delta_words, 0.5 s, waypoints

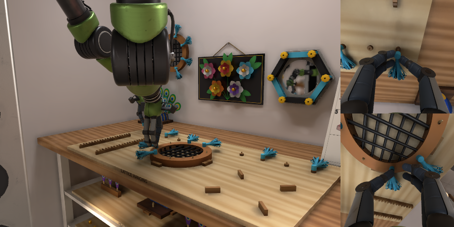R -58 245 900, -1 100 0, -32 0 -95, 16, tips 0 -15 143, 12 19 147, -12 19 147. L -123 250 1247, 2 100 -2, -67 3 74, 6, tips 0 11 145, 12 -12 147, -12 -12 146. Base. Camera 1048, 0 17 99, 100 2 0

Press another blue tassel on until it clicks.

R right 8 up 14 near 7 tipnear 2 cw 3 tipleft 1 open 17t500483506i500501500m500500500 L right 3 up 19 near 4 cw 1 close 6t500492497i500509497m500505498 B500500500
